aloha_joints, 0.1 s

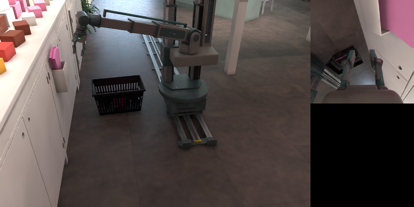R joints 72 106 167 188 -10 -93 -57, 276 -804 713, -9 -26 -96, -27 -92 27, 40. Torso joints 223. Base. Camera 1979 -591 1383, -83 14 -54, 17 99 0
[1.251, 1.842, 0.167, 0.188, -0.169, -1.622, -0.996, 0.42, 0.223, 0.000, 0.000, 0.000]

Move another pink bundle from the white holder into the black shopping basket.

[1.231, 1.888, 0.193, 0.214, -0.126, -1.648, -1.128, 0.42, 0.223, 0.000, 0.000, 0.000]
